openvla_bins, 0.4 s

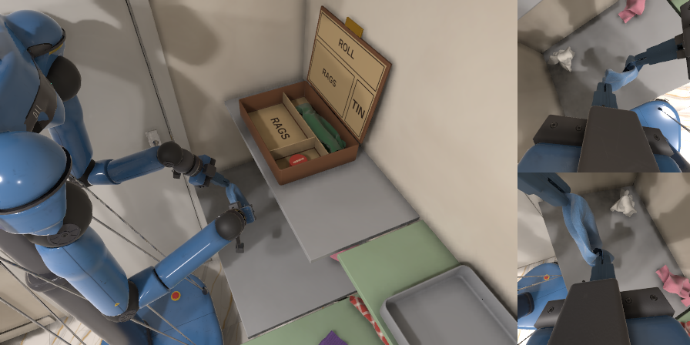R -46 129 1180, 16 -7 98, 94 -30 -18, 2. L -117 35 1198, 65 40 65, -21 91 -35, 2. Base. Camera 1196, -5 -65 -75

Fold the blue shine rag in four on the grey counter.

125 130 113 111 149 121 0 130 129 135 153 156 168 1 128 128 128
